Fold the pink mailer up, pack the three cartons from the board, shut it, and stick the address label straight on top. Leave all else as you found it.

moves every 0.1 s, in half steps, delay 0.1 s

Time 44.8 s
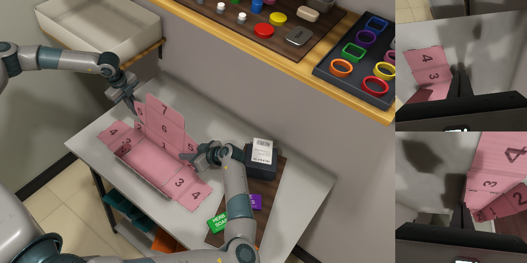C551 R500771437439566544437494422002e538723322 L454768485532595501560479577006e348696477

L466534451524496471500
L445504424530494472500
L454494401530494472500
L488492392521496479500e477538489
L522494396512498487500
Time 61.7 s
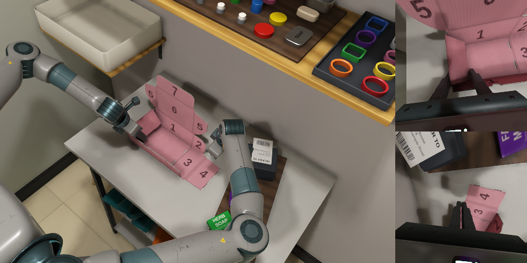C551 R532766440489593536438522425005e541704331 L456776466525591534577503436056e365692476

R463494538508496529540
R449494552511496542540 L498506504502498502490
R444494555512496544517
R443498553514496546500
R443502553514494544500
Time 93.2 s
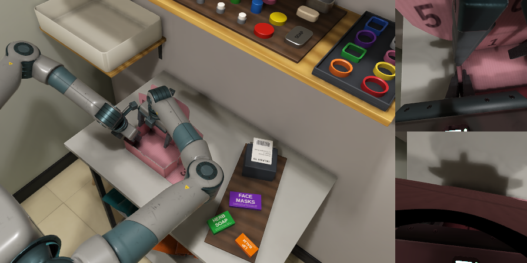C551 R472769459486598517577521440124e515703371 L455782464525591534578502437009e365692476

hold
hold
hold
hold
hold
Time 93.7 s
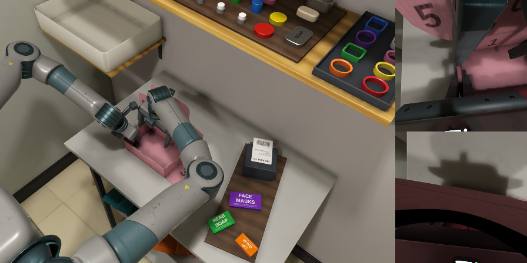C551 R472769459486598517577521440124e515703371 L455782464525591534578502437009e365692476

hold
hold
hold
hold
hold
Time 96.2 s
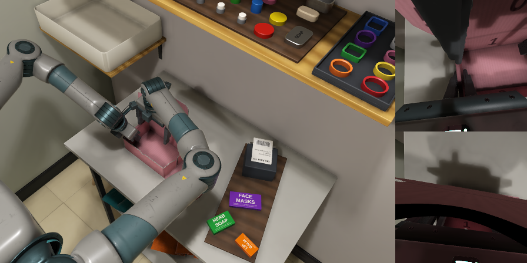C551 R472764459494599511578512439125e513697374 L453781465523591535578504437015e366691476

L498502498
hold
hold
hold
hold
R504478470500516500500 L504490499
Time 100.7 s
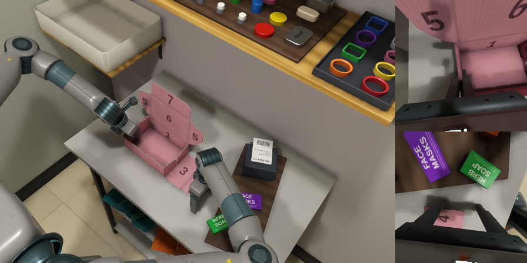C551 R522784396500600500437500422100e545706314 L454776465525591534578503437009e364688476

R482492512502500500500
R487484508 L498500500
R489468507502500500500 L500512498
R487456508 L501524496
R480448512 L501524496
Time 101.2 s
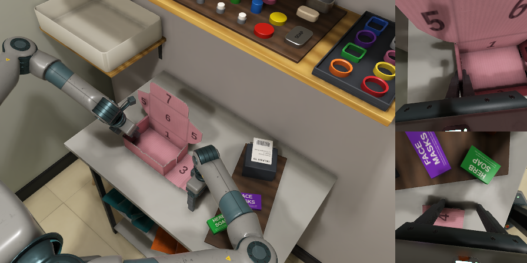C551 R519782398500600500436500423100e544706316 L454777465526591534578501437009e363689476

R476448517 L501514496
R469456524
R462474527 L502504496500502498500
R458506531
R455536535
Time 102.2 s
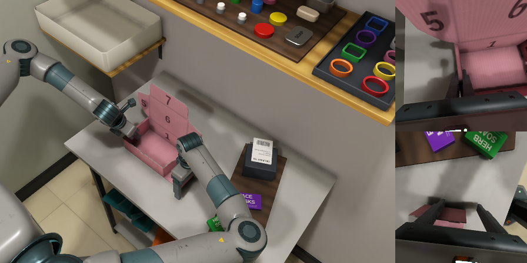C551 R506781408500600500438500421100e540707331 L454779465526591533578501437009e363691476

R463412536502454502500
R452418546502450502500
R445434553502448502500
R446462556500448502500
R448484556500450502500
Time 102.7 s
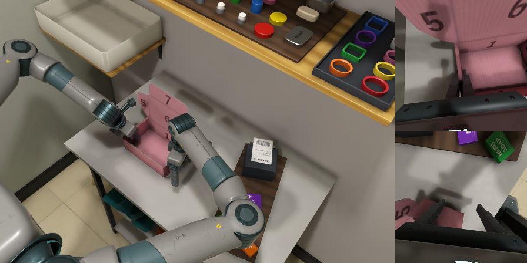C551 R500765416501600501464501407100e538699340 L453779465526591533578501437009e363691476

R453502554500452502500
R453516554502452500500
R456532545502452498500
R466544532505454495500
R486552514509456491500e491518511
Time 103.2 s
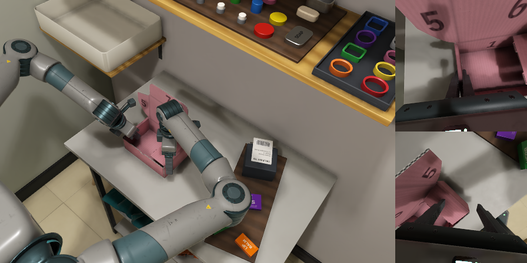C551 R490765428500600501499501400100e531698353 L454779465526591533578500437009e363691476

R505556505512458487494
R522552501514458486500
R528544502512456483485
R530534504512456481500
R528522504511458479482
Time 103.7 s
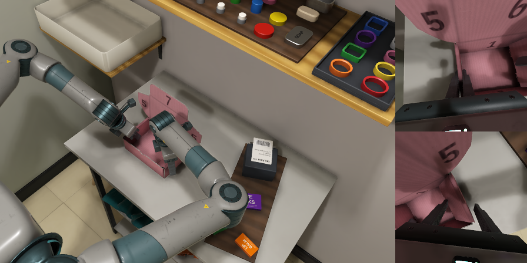C551 R490776430508599510531507405080e531702352 L454779465527591533577500436009e363691476

R524514505511460479500
R522506505511460477484
R518504504511460477500
R514500504511460475486
R507500505509462475500
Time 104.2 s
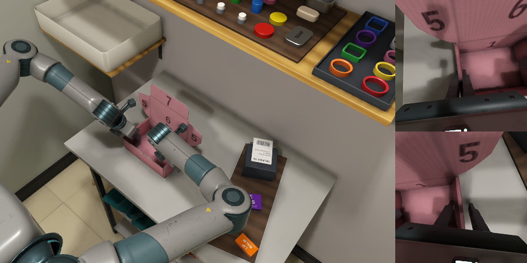C551 R495780432518596523561507421046e533702349 L454779465527591533577500437009e363691476

R503498506507464475485
R497498506505476480500
R500498502502488488482
hold
hold
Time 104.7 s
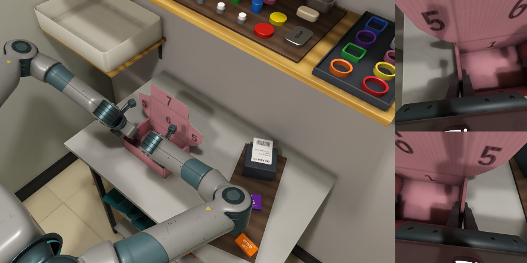C551 R496780433526591533577500437009e533701348 L454779465527591533577500437009e363691476

R496498501
hold
hold
R519498480 L519502478
R542498459 L542500457
R564498442502498500500 L563500438500498500500
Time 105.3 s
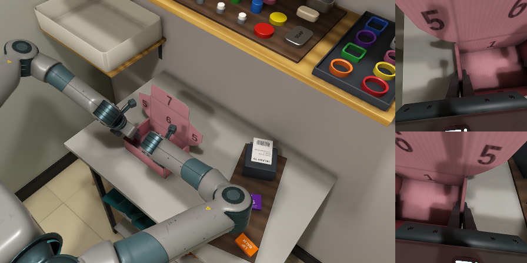C551 R497780432527591532577500437008e533700348 L455779464527591533578500437009e363691476

R571498435 L571498431e596506476
R571498435 L570496430
R562498439 L563496438
R542498457500500500500 L542496455
L521496477498500500532
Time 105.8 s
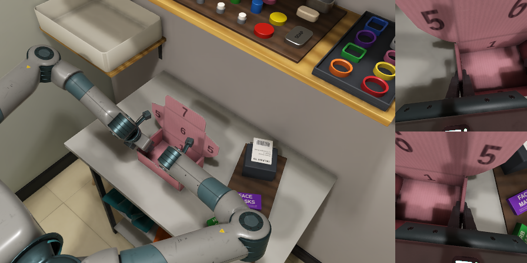C551 R512780419526591533578501438008e542698331 L470779450526591534578501438009e382692471

L505490493493500505500
L500478502487500508500
L505444507476500511500
L513412512466502514540
L527392508460502513540
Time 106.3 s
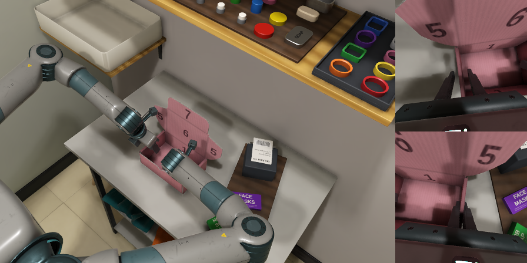C551 R514780417526591533578500438008e543698327 L472774449521594525578499438055e385689470

L543396495458504513540
L564428470463502509540
L583464448471502508515
L594492431
L598506426
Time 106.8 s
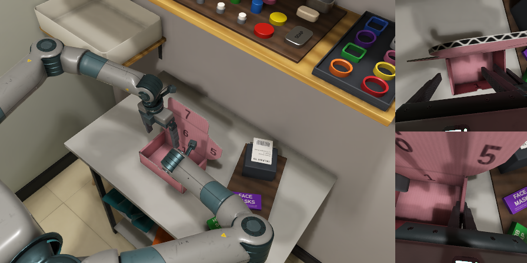C551 R513780417526591533578500438008e543698327 L484758445513599498578489438125e391682468

L596516426498500500500
L588524431
R498498500 L561534451
L529538476
L507528493
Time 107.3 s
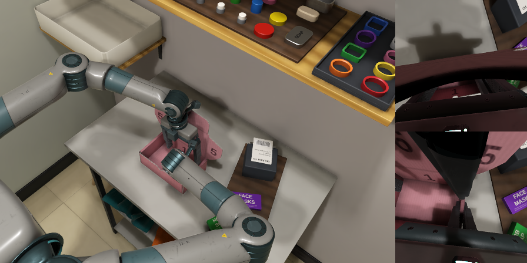C551 R514780417526591533578500438008e543698327 L503763431512599496578489438125e412686456

L498512500
hold
hold
hold
R498500500500500500505 L496504501
R498502500 L496512501
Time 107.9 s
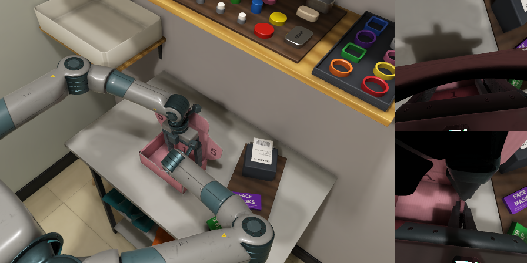C551 R514780417526591533578500438008e543698327 L503766431513599497578488438125e413688455

R498506500 L496522501
R498510500 L498532502
R498514500 L498544502
R498516500 L498554502
L496554501
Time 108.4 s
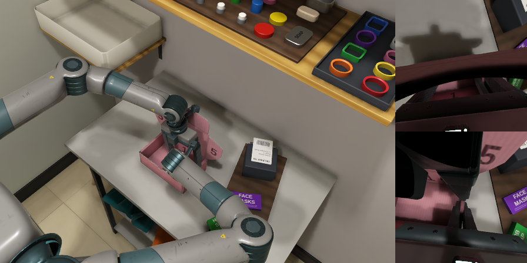C551 R514780417526591533578500438009e543698327 L503767431515599495577485438125e412690456

R498516500500500500505
L496548501
hold
hold
hold
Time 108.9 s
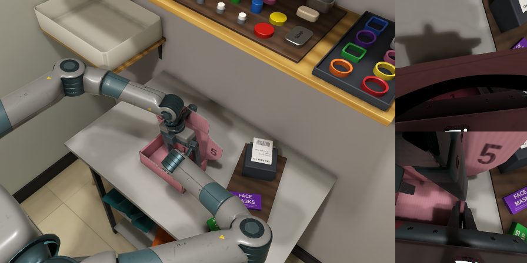C551 R514780417526591533578501438009e543699327 L504769431519598491576479439125e409693457

hold
R496506501500500500490 L496536503
R496500501500500500510 L496526503514500516500
R496498501498500500508 L496508503
R498498502 L494486503
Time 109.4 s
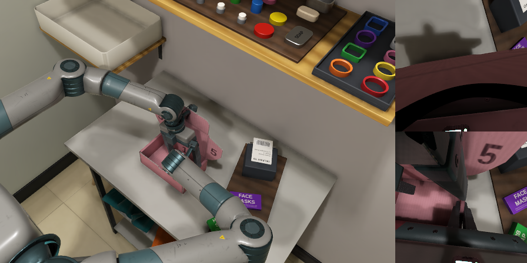C551 R514780417526591533578501438014e543699327 L504769431519598491576479438125e409693457

R500494500500500498500 L491462505
L492444503
L492446501
R496496498
hold
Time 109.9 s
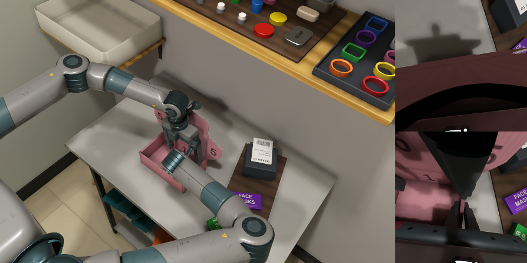C551 R514780417526591533578500438017e543699327 L503762432513599496577487438125e412686456

hold
hold
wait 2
R496498499
R496500499 L496498499
hold
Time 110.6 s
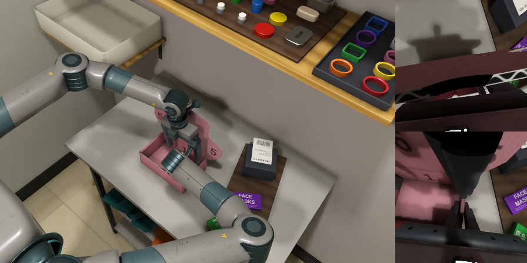C551 R514780417526591533578500438017e543699327 L503761432512599497577488438125e412685456

hold
hold
R493474493500500500519 L462486513500500500465
R488446486 L428472525e438476540
R480410479 L400466540
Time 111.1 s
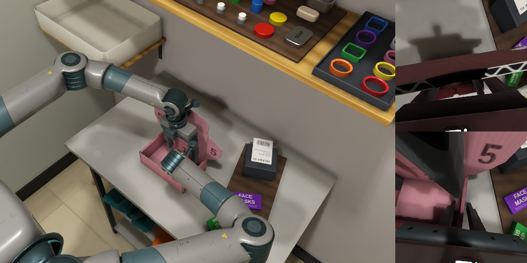C551 R513779417526591533578500438036e543698327 L500760433512599497577489438095e411685457

R478392471 L394470543
R493394449 L393478547500502500500
R513412427498500502540 L397484549500506502500
R539446404495502505540 L397486551501518506500
R554472392491506507537 L397488551501530508500
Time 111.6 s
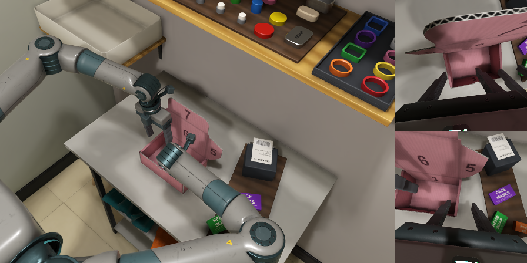C551 R512758407526591533578501438076e546687320 L478755443513599497576488436090e390680468

R564490383489508511500e514482375 L397488551501538510500e447502519
R565494383487508510500 L395488551500540512500e423494522
R569494386486508512500 L395488551500542512500e423486518
R573498390486510512500 L393488551501542510500
R582500398486510512500 L395488551503542510500
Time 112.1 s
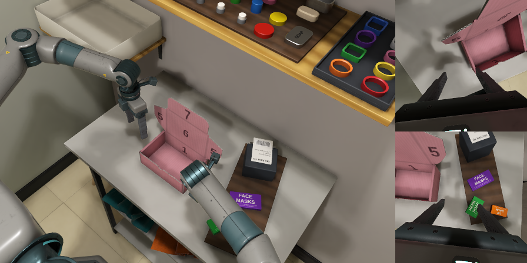C551 R526756383520595524575501434103e548683292 L456752454504600495556494417090e372678474

R591502407486510512500 L401488550503538510500
R600504412487508510500e486500422 L431492535501526508500
R602506414487508510500e484498433 L463496517
R604506415487508510500e485498444
R597508420487508510500e488500454
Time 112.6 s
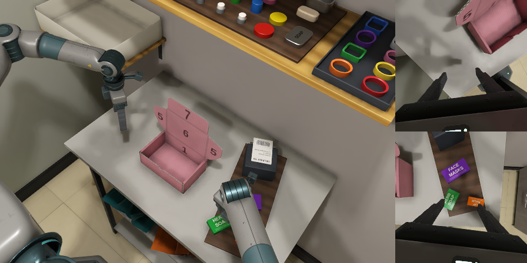C551 R547757363512598514570501429103e546683270 L441750462498600496537497407090e358676477

R568502444491506507500
R532498472
hold
hold
R498498500
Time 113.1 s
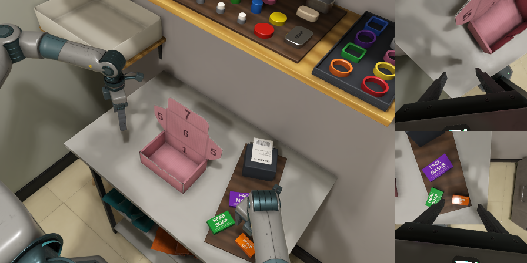C551 R558758354508599509568501427103e544683263 L441750462498600496537497407090e358677476

R498504500500500500497
R498536500498502500496
R498570502498502498500
R498598502498502498497
R500602502
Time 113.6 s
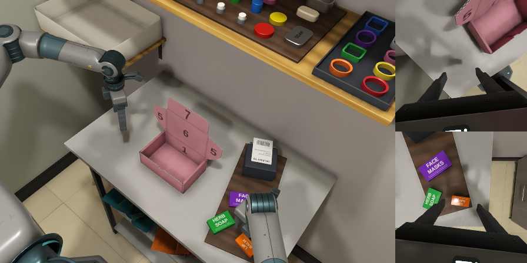C551 R558765354509599508567500426096e544685265 L441750462498600496537497407090e358677476

R498588500500500498497
R498566500
R496536499502500498497
L496498499
R498502500
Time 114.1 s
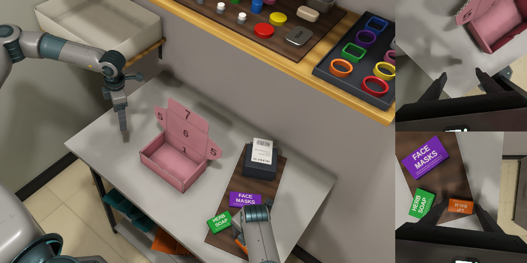C551 R558781354510599508567499426090e545690267 L441751462498600496537497407090e358677476

R498498500500500500500
hold
R498498500500500500497
R498498500500500500496
R498498500500500500497
hold
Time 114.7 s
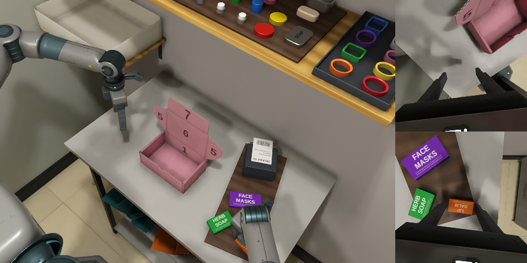C551 R558782354509599508567500426086e545691267 L441750462498600496537497407090e358677476

R498496500500500500497
hold
R498496500500500500497
hold
R498498500500500500497
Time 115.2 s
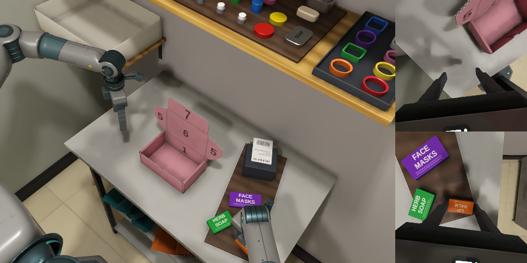C551 R558782354509599508567500426078e545691267 L441750462498600496537497407090e358677476

hold
R496498499500500500497
hold
hold
hold
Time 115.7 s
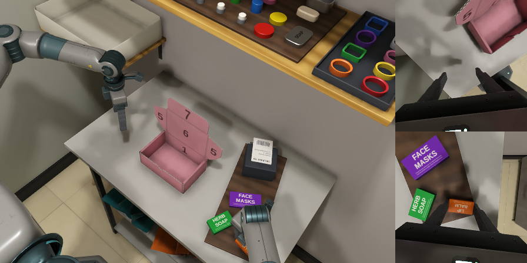C551 R558782354509599508567500426073e545691267 L441750462498600496537497407090e358677476

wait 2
R498454502
R493414507e502470500
R476394531
R455410555
R435440582498498500500
